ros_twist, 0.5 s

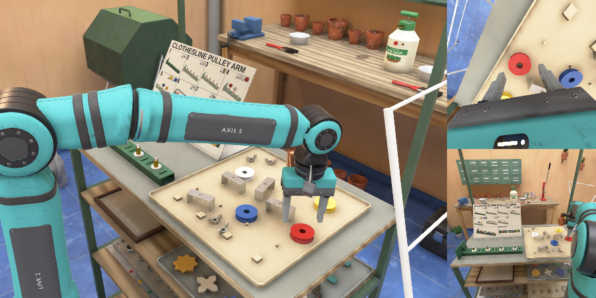R 592 -199 63, 0 1 -100, -81 59 1, 69. Camera -21 -685 667, 53 69 -49, 80 -61 2

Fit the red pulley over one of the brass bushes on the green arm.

twist: {linear: {x: 0.001, y: -0.001, z: 0.000}, angular: {x: 0.00, y: 0.00, z: 0.00}}
gripper: {position: 0.069}
